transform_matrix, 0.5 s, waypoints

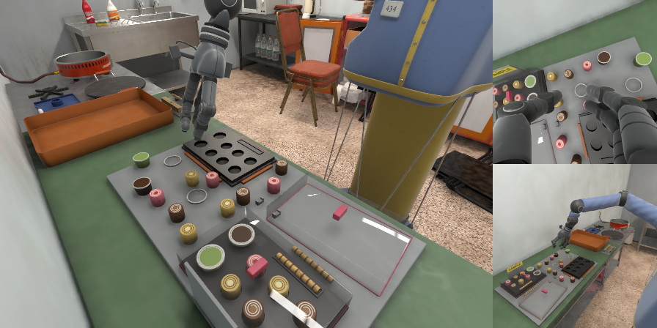R 838 -70 208, 44 12 -89, -21 -95 -23, 40, tips 0 -34 176, 15 29 177, -15 29 177. Camera 1048 423 490, -46 -66 -60, -81 59 -2
matrix: 0.874 -0.212 0.437 0.838 -0.290 -0.950 0.118 -0.070 0.390 -0.230 -0.891 0.208; gripper: 0.040; thumb: 0.000 -0.034 0.176; index: 0.015 0.029 0.177; middle: -0.015 0.029 0.177

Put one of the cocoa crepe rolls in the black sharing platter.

matrix: 0.853 -0.350 0.386 0.869 -0.383 -0.924 0.008 -0.054 0.354 -0.155 -0.922 0.170; thumb: 0.000 -0.032 0.177; index: 0.015 0.031 0.178; middle: -0.015 0.031 0.178
